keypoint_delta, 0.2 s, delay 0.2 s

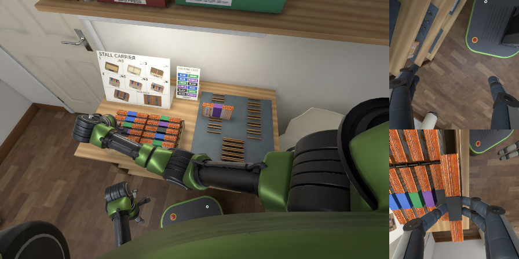R -359 720 335, -8 100 1, -16 -1 -99, 20, tips 0 -18 146, 12 19 146, -12 19 146. L -276 918 59, -6 99 16, 35 17 -92, 126, tips 0 75 145, 12 -74 147, -12 -74 147. Base. Head -15 62. Camera 904, 0 88 47, 100 0 0

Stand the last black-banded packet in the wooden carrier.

R482536495516499491521501520t500509497i500492497m500491497 L500500500 B500500500
